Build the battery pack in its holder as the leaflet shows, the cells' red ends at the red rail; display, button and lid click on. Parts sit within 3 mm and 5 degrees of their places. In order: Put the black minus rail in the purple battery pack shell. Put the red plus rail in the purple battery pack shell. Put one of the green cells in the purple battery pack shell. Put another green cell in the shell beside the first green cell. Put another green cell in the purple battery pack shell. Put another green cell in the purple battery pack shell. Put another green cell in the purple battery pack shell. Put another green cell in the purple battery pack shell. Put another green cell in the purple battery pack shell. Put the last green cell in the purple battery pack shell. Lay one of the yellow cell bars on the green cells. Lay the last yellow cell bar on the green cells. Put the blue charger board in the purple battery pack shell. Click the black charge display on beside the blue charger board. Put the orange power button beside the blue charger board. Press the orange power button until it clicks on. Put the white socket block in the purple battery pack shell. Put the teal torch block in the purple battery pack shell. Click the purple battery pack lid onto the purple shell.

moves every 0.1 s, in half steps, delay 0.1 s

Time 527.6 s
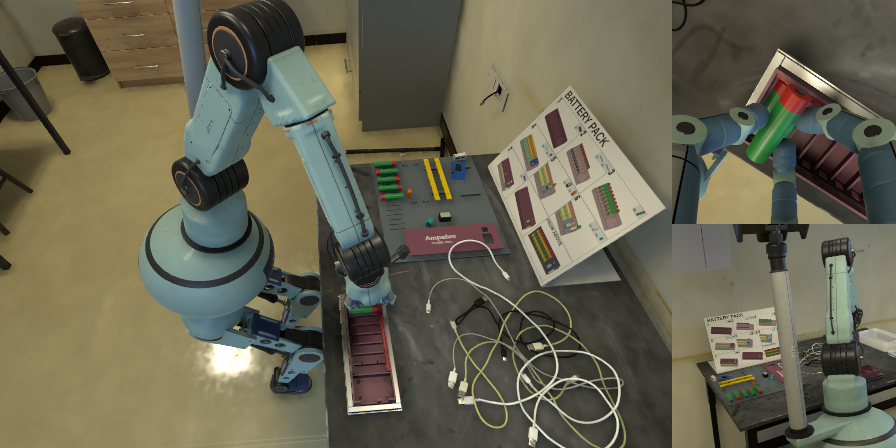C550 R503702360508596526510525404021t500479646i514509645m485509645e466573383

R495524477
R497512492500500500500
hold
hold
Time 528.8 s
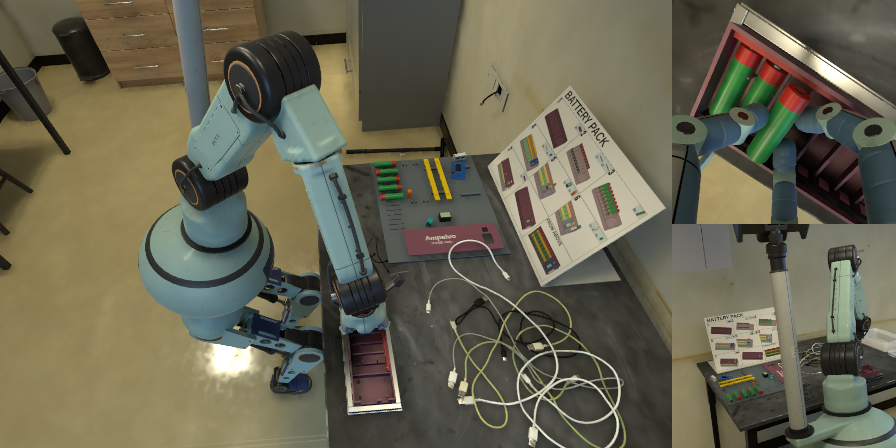C550 R501711355501597526508526404021t500479646i515509645m485509645e471579378

R500504500
hold
R500500500t500504498i497498498m503498498
Rt500503499i498499499m501499499
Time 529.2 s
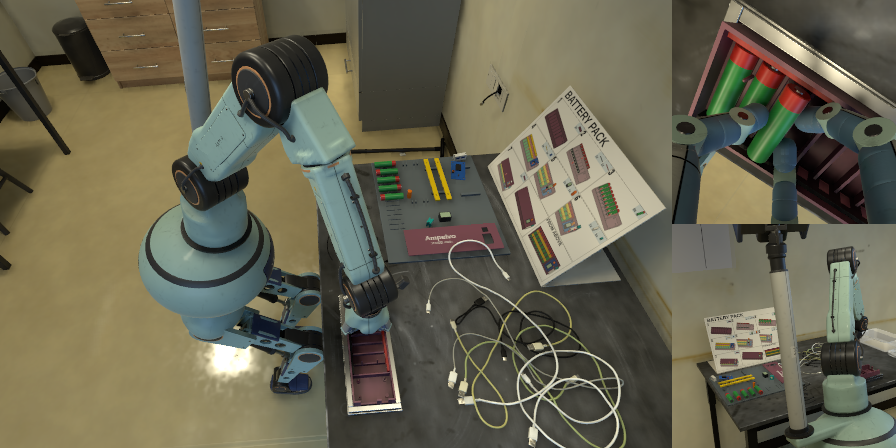C550 R501711355498597525508525404021t500479646i515509645m486509645e472579378

Rt500501500i500499500m500499500
Rt500499500i502500500m499500500
Rt500497500i503501500m497501500
hold
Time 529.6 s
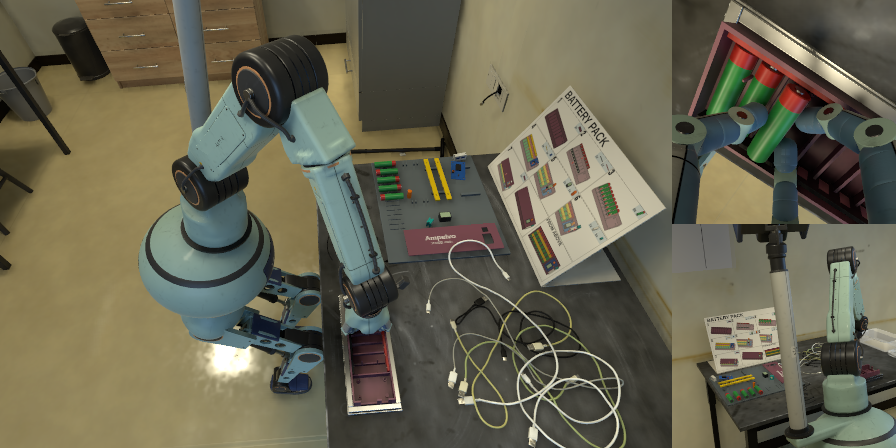C550 R501711355498597525507525404023t500478646i515510645m486510645e472579378

hold
Rm497501501
R500498500i502500501
R500494500i503500501m496501501
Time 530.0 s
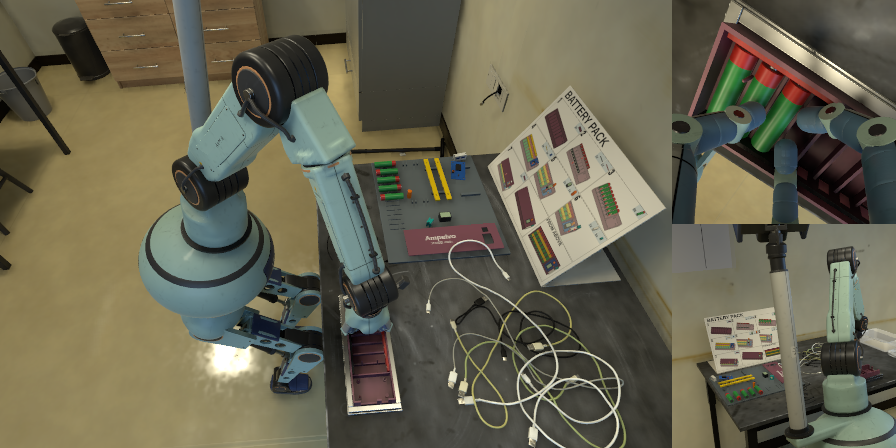C550 R501711355498597525507525404024t500476646i516510645m485510644e472579378

R500484500t500501500m496501501
R499470503
R502450513i502501500m498501501
R506436527498500501500t500499500i502501501m498501501
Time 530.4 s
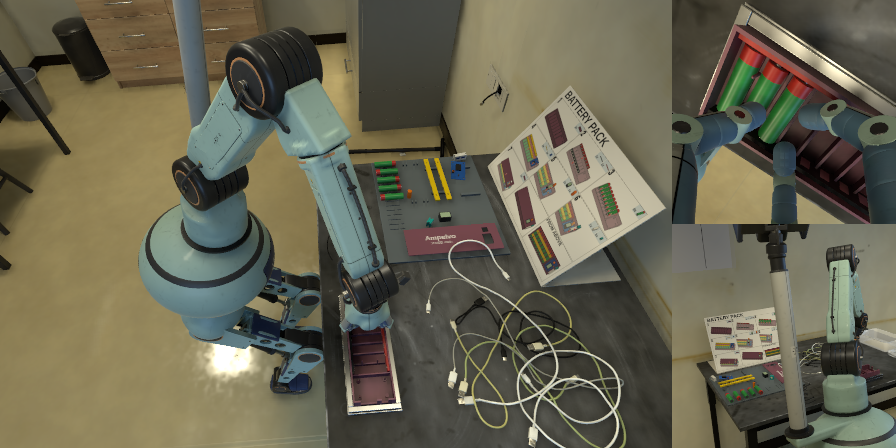C550 R501706355499597525507525404028t500477646i518510645m481511645e470577380

R513446556496500501500i502501501
R520462585493500500500
R527482609493500500500i501501500m499500500
R530494622493500500500i501501500
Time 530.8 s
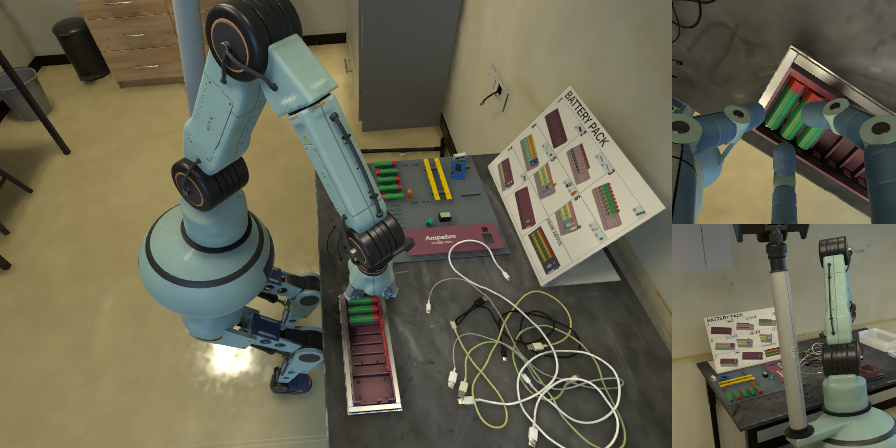C550 R504696369499598521507521402031t500476646i520511646m480512646e463570392

R531500626493500500500
R531500630492500498500
R530500629492500498500
R531500630492500498500
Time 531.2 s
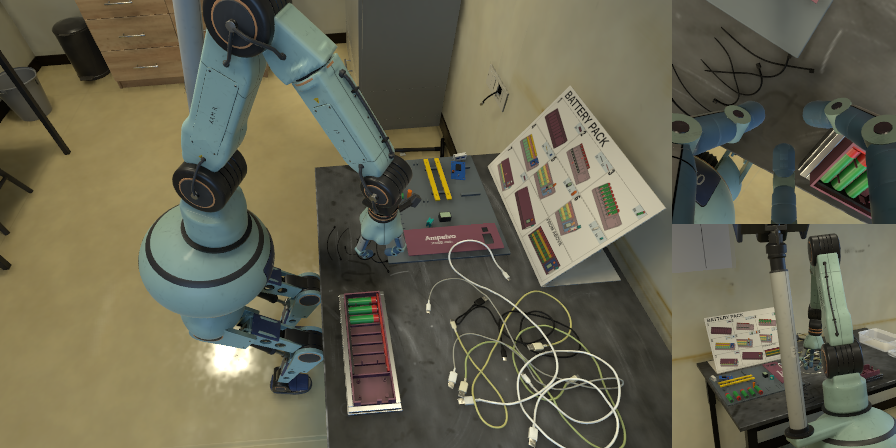C550 R511696397499599514507514401032t500476646i521512646m479512646e460566404

R532502628492500498500
R532508628492502498500
R531524630492502498500
R531538626493500500500
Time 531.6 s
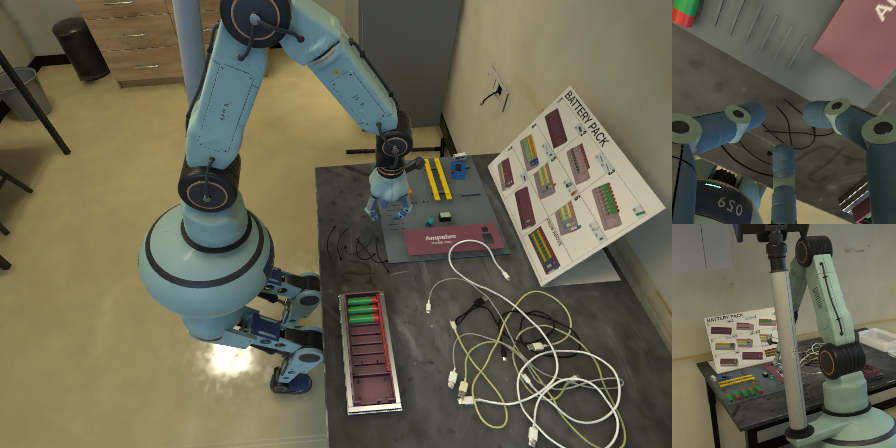C550 R517697424500600506507506400032t500476646i521512646m479512646e462567412

R528554615494500499500
R523560597494500499500
R516548568
R511530538499500498500
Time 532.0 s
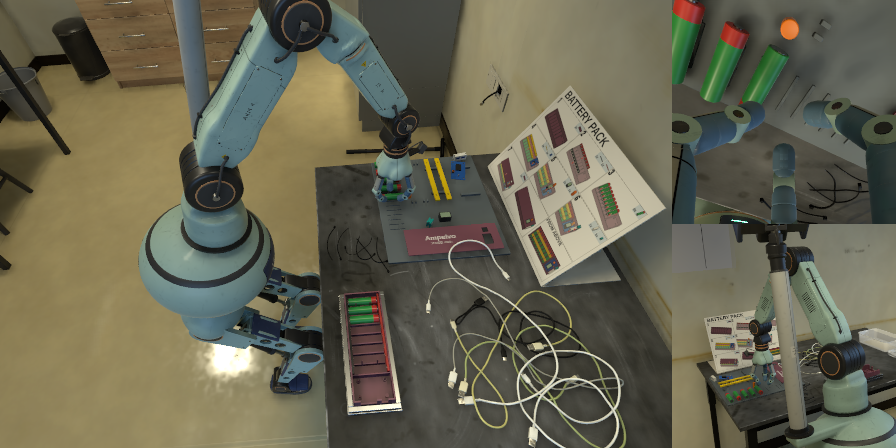C550 R522708447499600500507500400032t500476646i521512646m479512646e474575424

R504516517
R501506504
hold
hold
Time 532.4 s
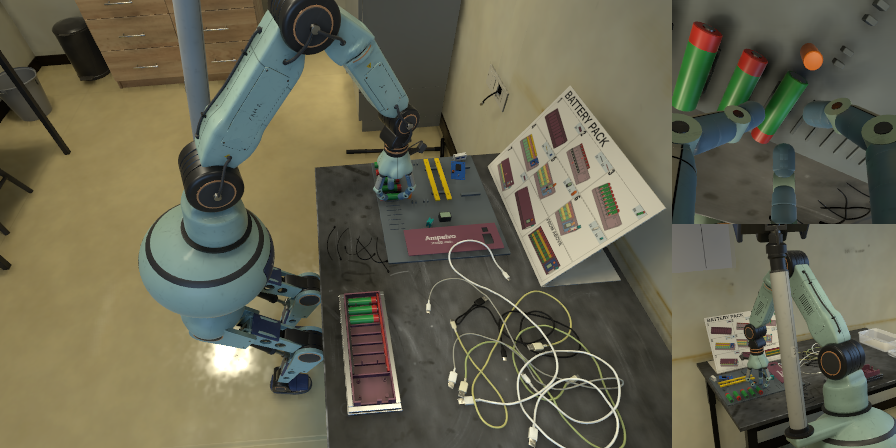C550 R523711451500600500507500400032t500476646i521512646m479512646e477578428

R500514500
R500526500
R502526499
R502518499
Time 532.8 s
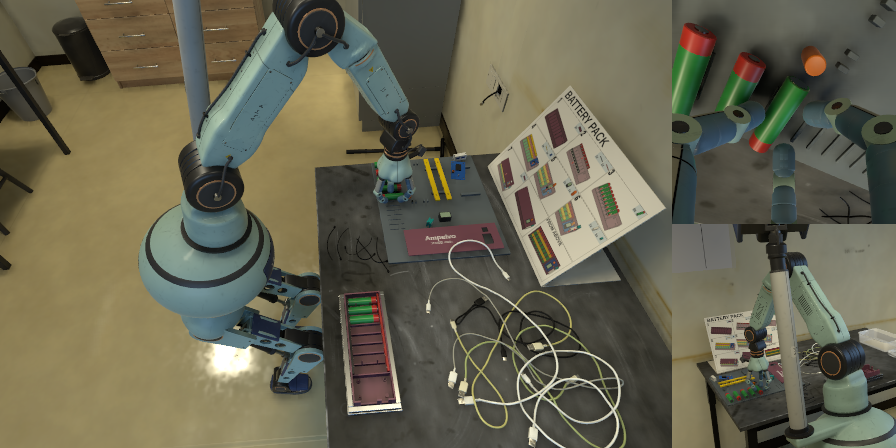C550 R523714451500600500507500400032t500476646i521512646m479512646e479580428

hold
Rt500499501
Ri500501501m499501501
Rt500498501
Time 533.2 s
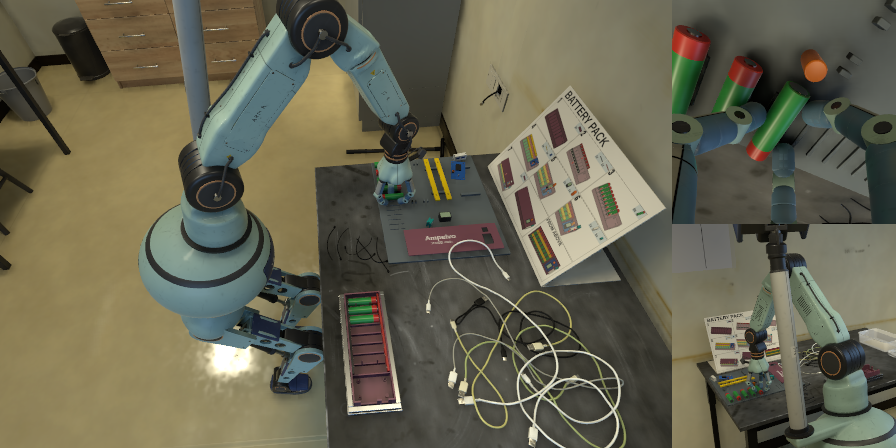C550 R524716451500600500507500400032t500477646i521512647m479512646e480581429

R498502501i496498501m503499501
R499504503i495498500m505498500
R498504504t500499500i497499499m503499499
R498504504t500503499i494497497m504498498
Rt500504499i492495496m505497497
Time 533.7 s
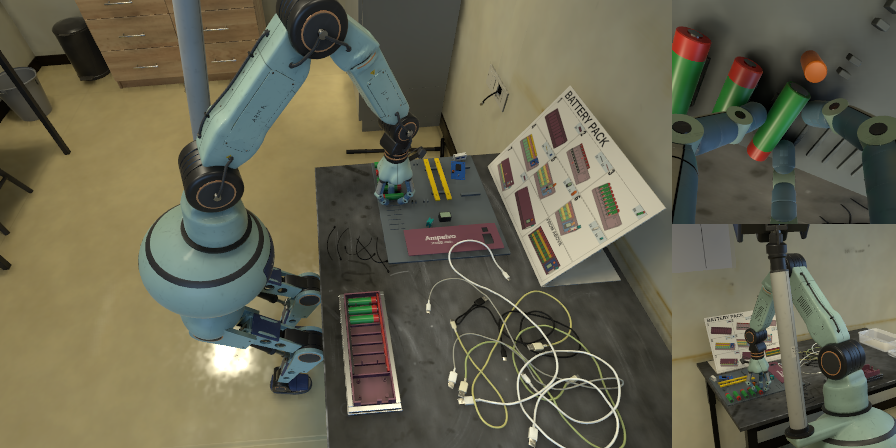C550 R524716451500600500507500400028t500477646i520512647m482510647e480581429

hold
R500498500t500503499
R501488502i498497499
R500472500500498500500t500504499m502496499
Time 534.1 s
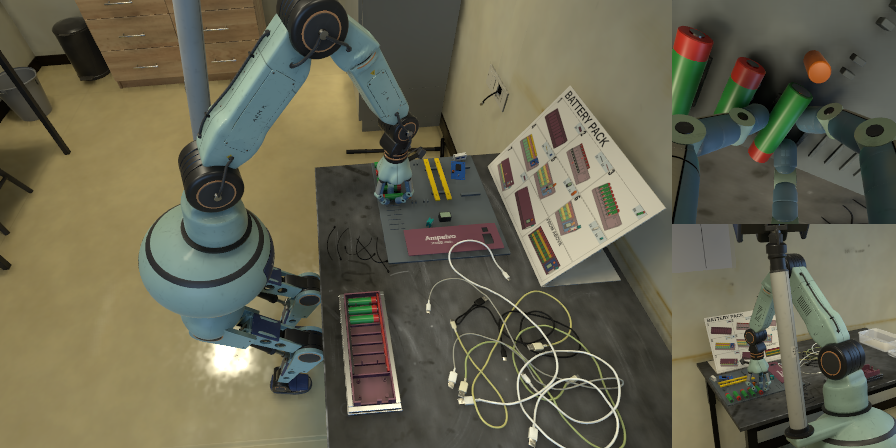C550 R523716451500600500507500400022t500479645i515510645m485510645e480581429

R497448492500492500500
R496430479502482499500
R490436456502462499500i497497499m503497499
R485452433502440499500
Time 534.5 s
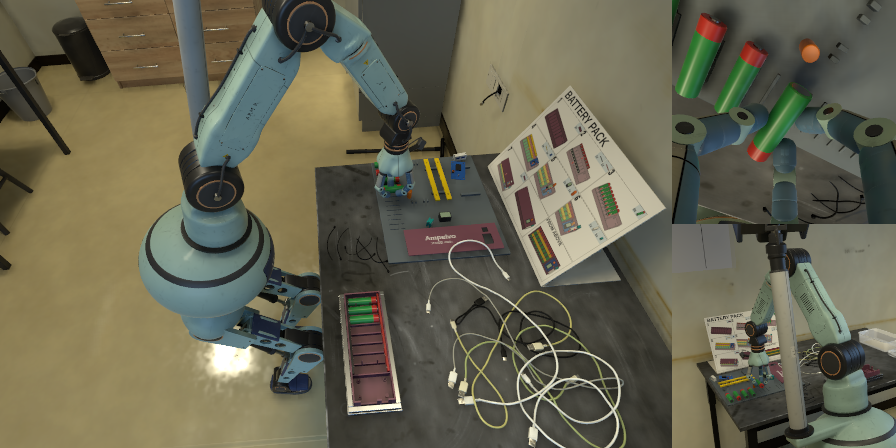C550 R523706449501600501514501401022t500479646i515510645m485509645e474575425

R482476414503422498500
R479490399504408495500
R475498394504402495500
R475500397503404493500
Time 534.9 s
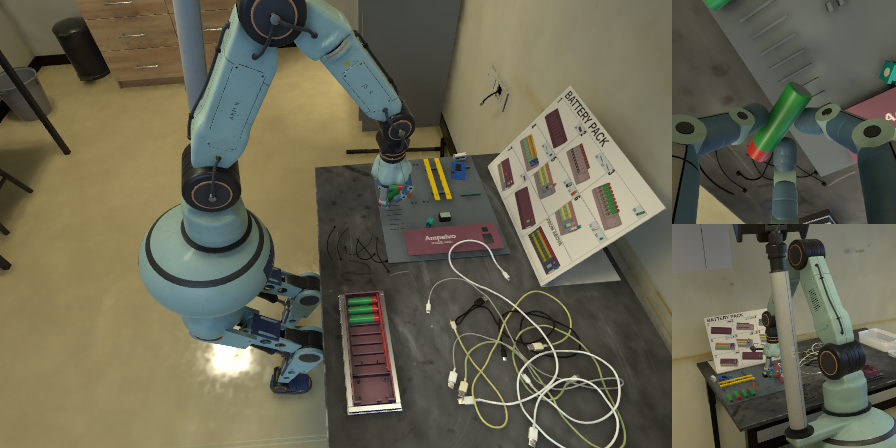C550 R519699432502600504564502423020t500479646i514509645m486509645e465569416

R478500397502406492500
R478500397499406491500
R477500396499404491500
R476500398499404491500
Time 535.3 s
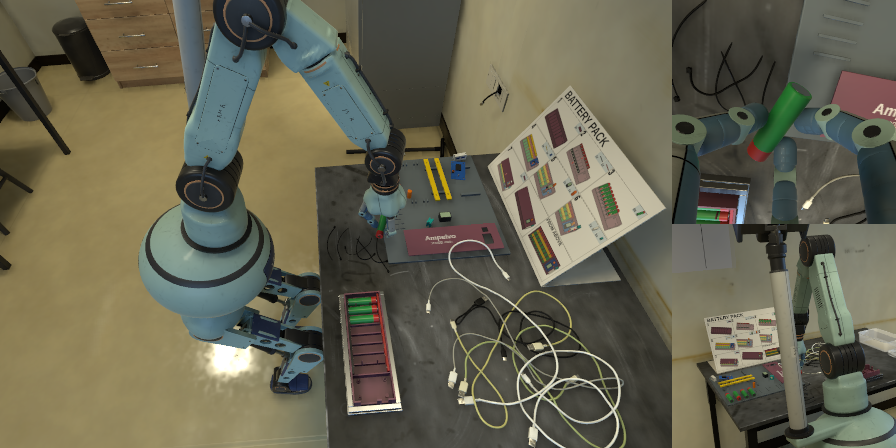C550 R514699409504600509599497483020t500478646i514509645m486509645e460566409

R477502396499404488500
R478502397498406487500
R475500394498404487500
R475500394497404485500
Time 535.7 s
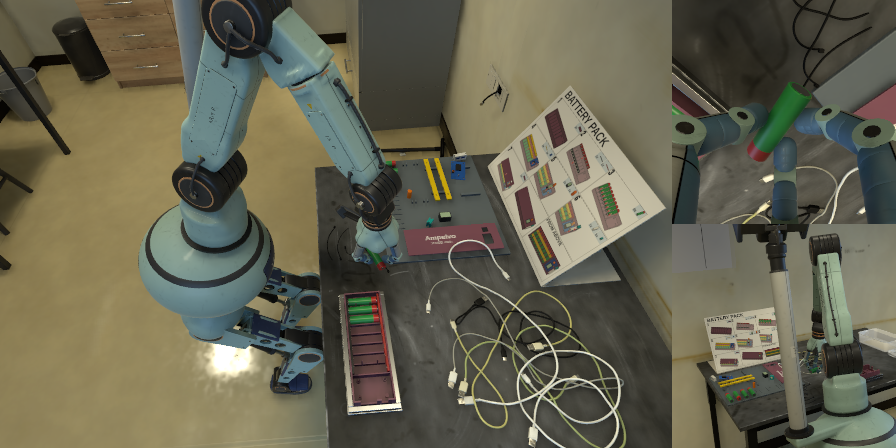C550 R509699387506599513585488551020t500478646i513509645m486509645e460566402

R475504394496404483500t500505498i499496499
R478506395496404483500
R480516405496414486500
R484528424497432488500i497498498
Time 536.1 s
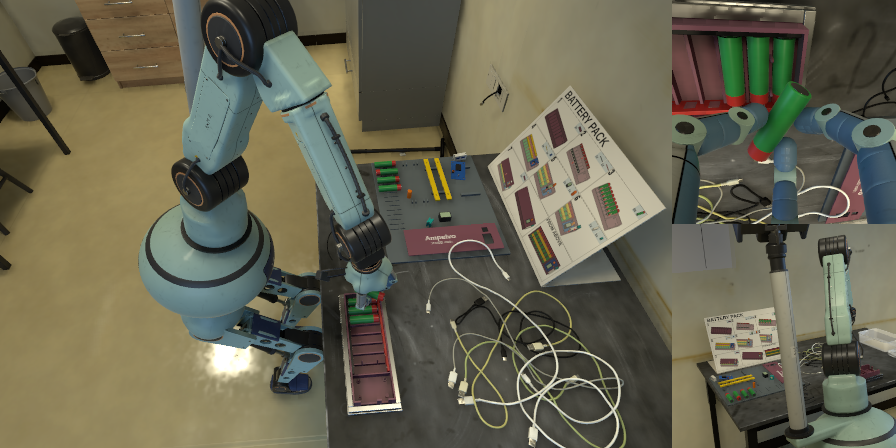C550 R504699364509598517529481594020t500478646i514509645m486509645e462569391

R489532450496452491500
R495526474497474495500
R499516491
hold
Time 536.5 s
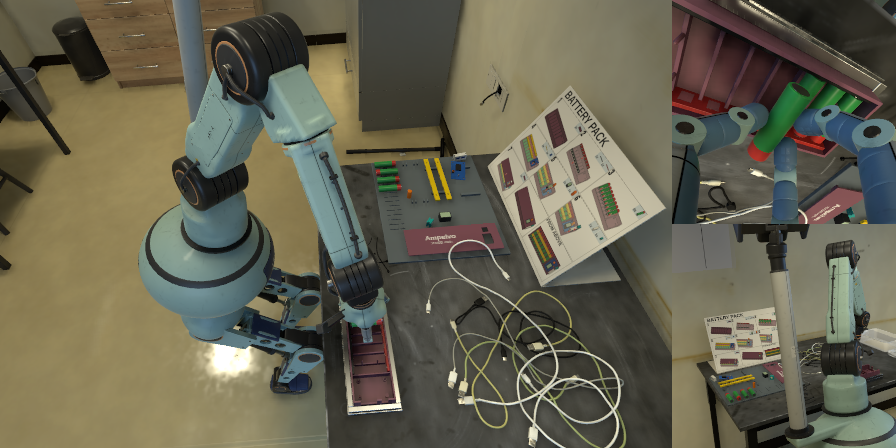C550 R502705352509598519492482598020t500479646i513509644m486509645e466574382

hold
R500500500i499497499
R499510498
R497518499
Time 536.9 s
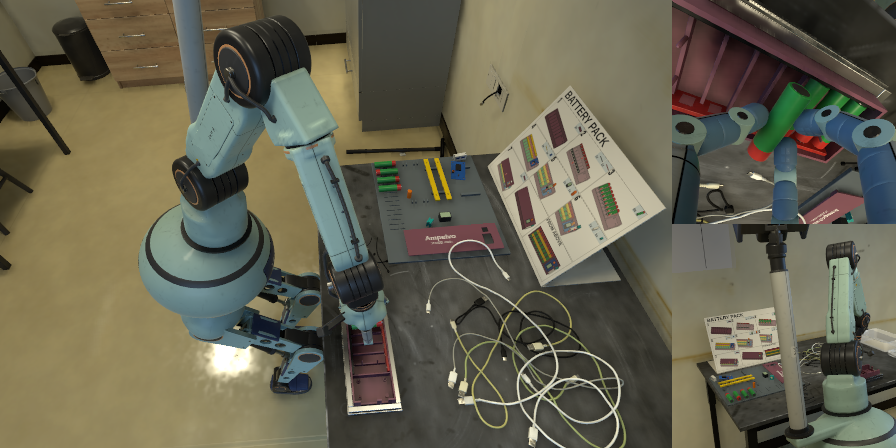C550 R502706352509598518491483598020t500479646i513509644m486509645e466574382

R496514501
R496506501498500501500
R498510501498500511500
R503516501499500520500
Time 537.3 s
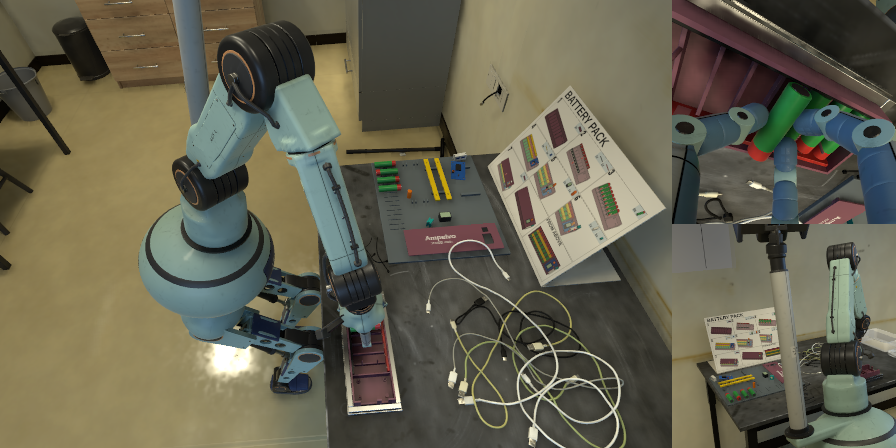C550 R501709352507598517491483598020t500479646i513509644m486509645e467575380

R504512499498500516500
hold
hold
hold
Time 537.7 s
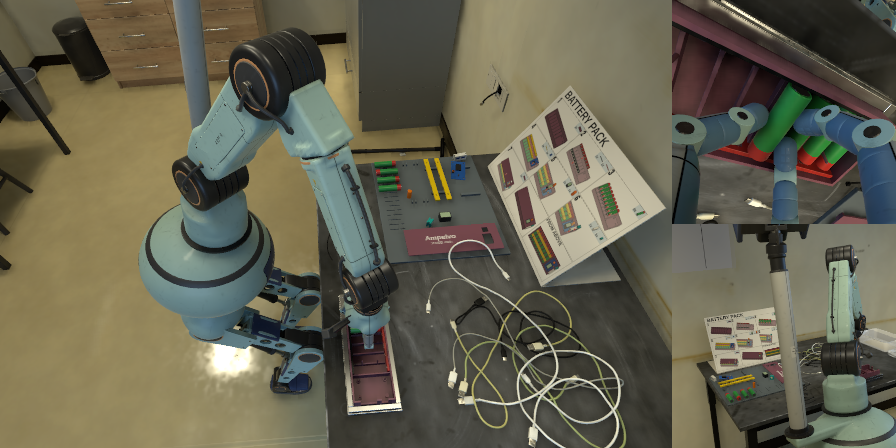C550 R501711352499599516493483598020t500479646i513509644m487509645e471578380

Rt500504499i500498500m502498499
Rt500501500i500499500m501499500
Rt500499500i501501500m499501500
Rt500497500i502501500m497501500
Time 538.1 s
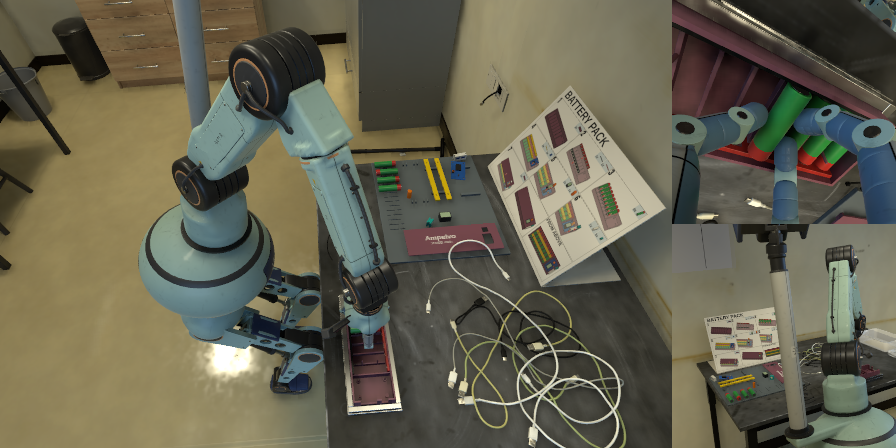C550 R501711352499599516493483598020t500478647i513509645m487509645e471578380

hold
Rt500499500
Rt500501500
R500498500
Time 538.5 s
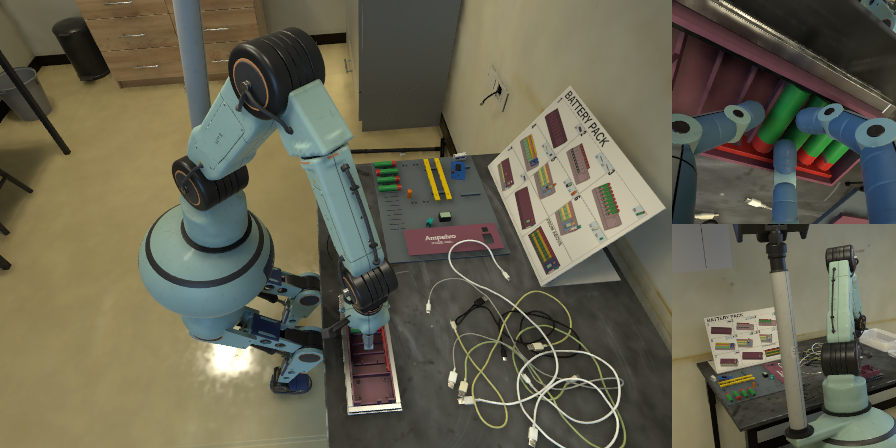C550 R501711352499599516493483598025t500475647i515510645m484510645e471578380

R500494500
R500484500i503501501m497502501
R499470503i504501501m496502501
R502450513t500499500i505501501
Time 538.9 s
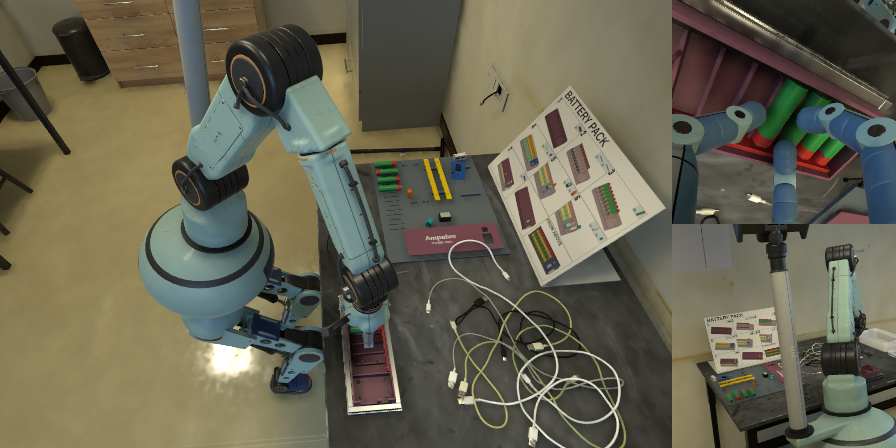C550 R501708352499599516493483598026t500477646i516511645m483511645e470577381

R505438530i504501501m497501501
R508446559
R512464588498500501500
R516484607496500501500
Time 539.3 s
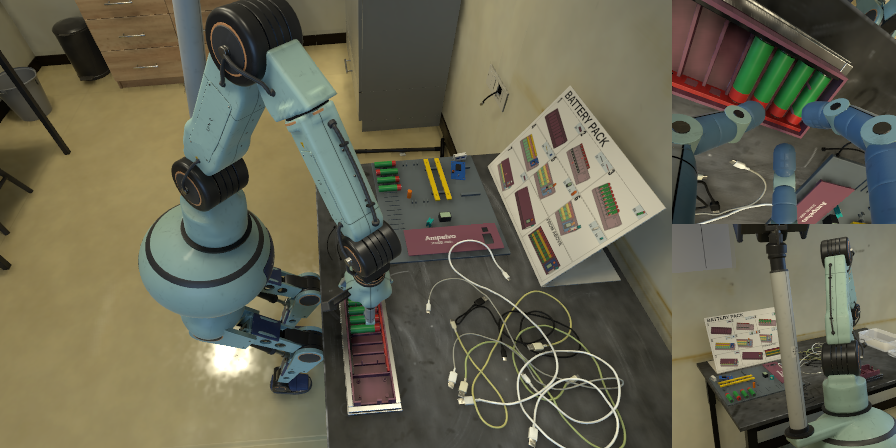C550 R502697362499599516493484598032t500476646i520512646m480512646e463570389

R519494619
R520500628497500499500
R519500627497500499500
R519500627497500499500
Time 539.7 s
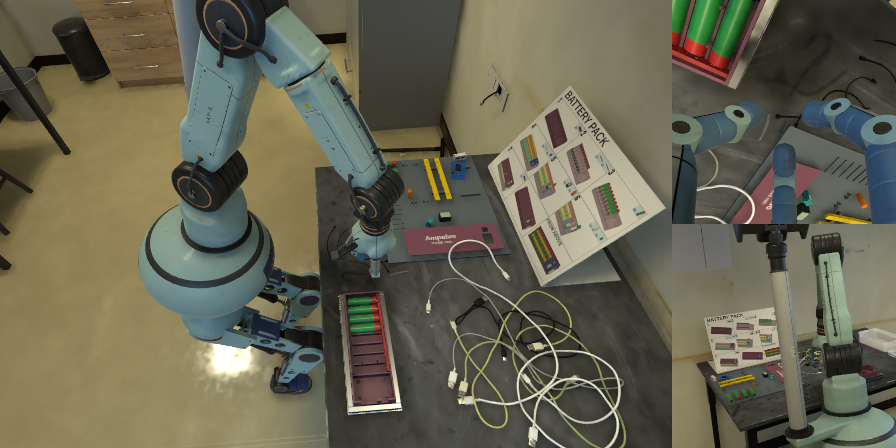C550 R506696388499599512493488599032t500476646i520512646m479512647e459566402

R518500625497500499500
R519500627497500499500
R519500627497500499500
R520502628
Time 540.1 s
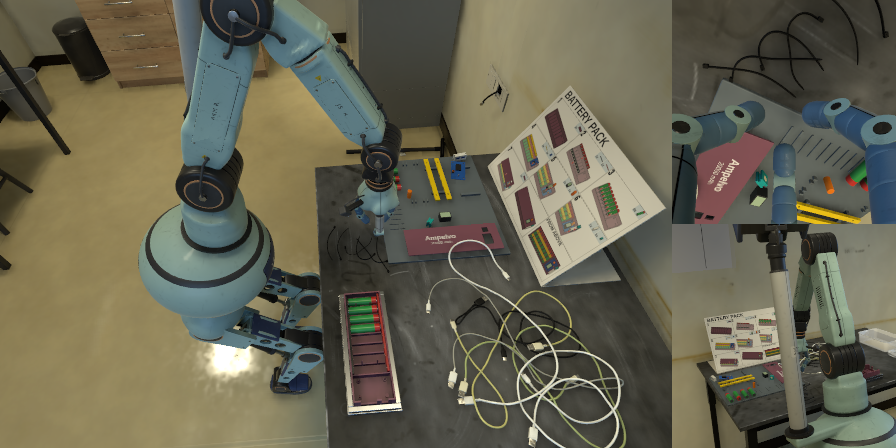C550 R510696415499600508493492599032t500476646i520512646m479512647e457565410

R521502630499500498500
R522502627497500499500
R520500628497500499500
R521504630497500499500
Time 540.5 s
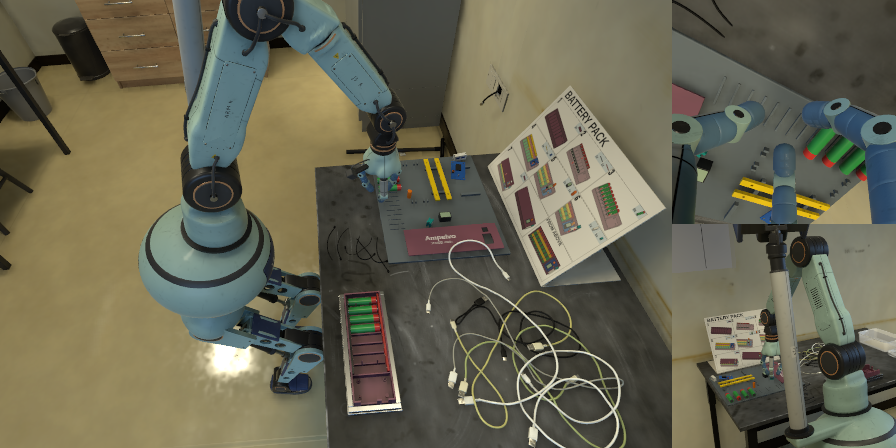C550 R514696442499600505493495600032t500476646i520512646m479512647e461567417

R520510628
R521524630499500498500
R520540628497500499500
R518554615497500499500
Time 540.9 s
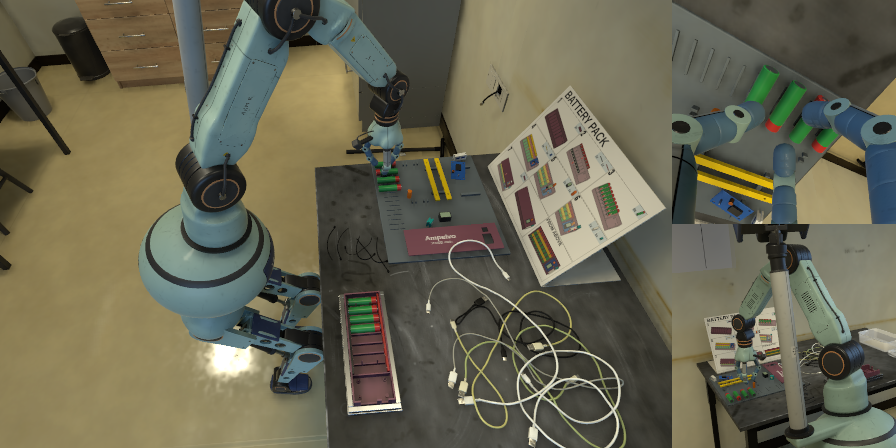C550 R518700473500600501493499600032t500476646i521512646m479512647e471576434

R515560595
R511550567500500500500
R506532539
R504516517
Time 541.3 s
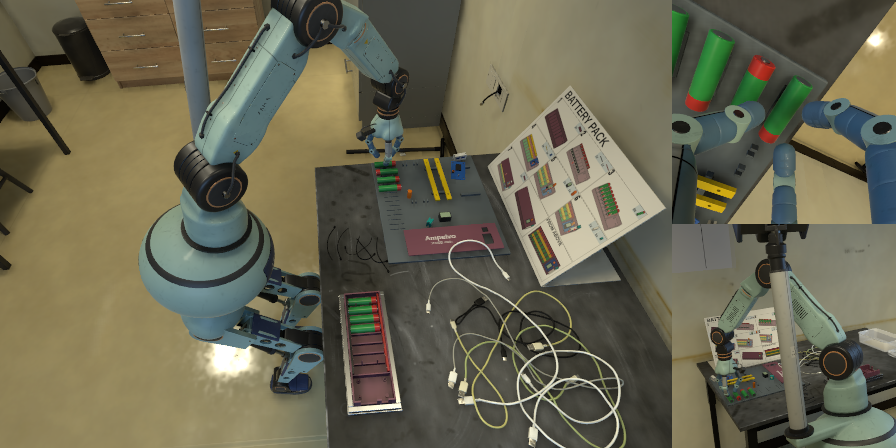C550 R521709487499600500493500600032t500476646i521512646m479512647e477584444

hold
hold
hold
R500514500
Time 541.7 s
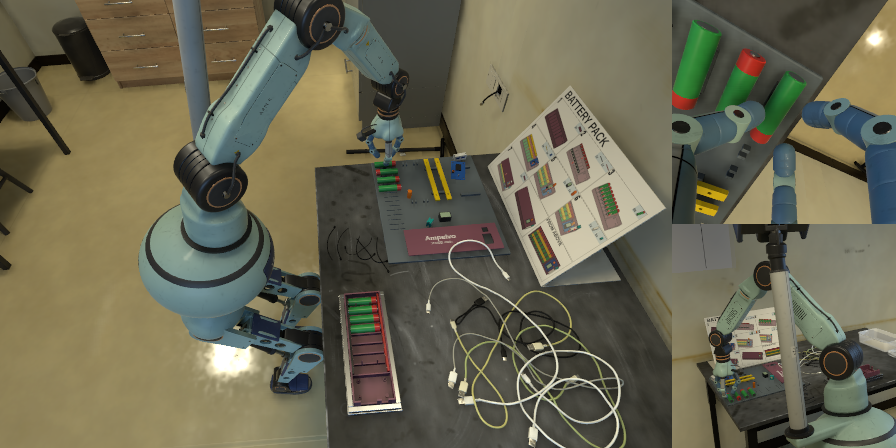C550 R521711488500600500493500600032t500476646i521512646m479512647e478586445

R500528500
R502528499
R502518499
R500508500
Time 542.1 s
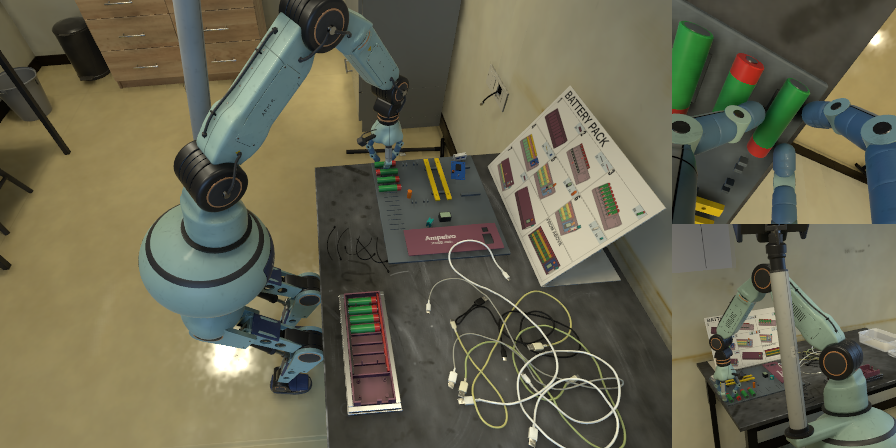C550 R521715488499600500493500600032t500476646i521512646m479512647e480588447

hold
hold
R499504498i497498501m504497500
R499504496
Ri496498500m504497500
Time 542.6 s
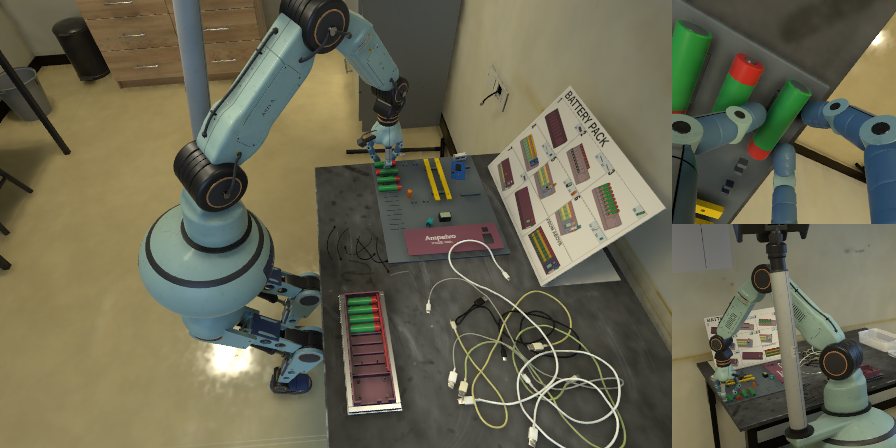C550 R521716488500600500493500600030t500477646i520511647m480512647e480589447

Rt500501500i497498498m503498498
Rt500504499i494496497m505497497
R499500498i494496497
R499488498t500504499m504497498
